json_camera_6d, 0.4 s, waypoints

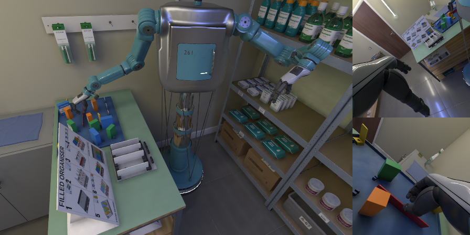R -612 -37 1232, -12 78 61, -92 13 -36, 15, tips 15 32 124, 21 62 125, 5 62 126. L 466 -98 854, -6 77 63, 83 -31 46, 96, tips 15 12 123, 21 -106 124, 4 -106 125. Base. Camera 857, 6 -77 -63
{"right": {"position": [-0.612, -0.037, 1.232], "rotation": [0.360, 0.608, -0.707, -0.925, 0.133, -0.356], "gripper": 0.015, "thumb": [0.015, 0.032, 0.124], "index": [0.021, 0.062, 0.125], "middle": [0.005, 0.062, 0.126]}, "left": {"position": [0.466, -0.098, 0.854], "rotation": [-0.549, -0.556, 0.625, 0.834, -0.307, 0.459], "gripper": 0.096, "thumb": [0.015, 0.012, 0.123], "index": [0.021, -0.106, 0.124], "middle": [0.004, -0.106, 0.125]}, "base": [0.000, 0.000, 0.000]}

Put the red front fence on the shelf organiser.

{"right": {"position": [-0.614, -0.012, 1.252], "rotation": [0.360, 0.609, -0.707, -0.924, 0.132, -0.358], "gripper": 0.015, "thumb": [0.015, 0.032, 0.124], "index": [0.021, 0.062, 0.125], "middle": [0.005, 0.062, 0.126]}, "left": {"position": [0.466, -0.098, 0.855], "rotation": [-0.549, -0.556, 0.625, 0.834, -0.307, 0.459], "gripper": 0.096, "thumb": [0.015, 0.012, 0.123], "index": [0.021, -0.106, 0.124], "middle": [0.004, -0.106, 0.125]}, "base": [0.000, 0.000, 0.000]}
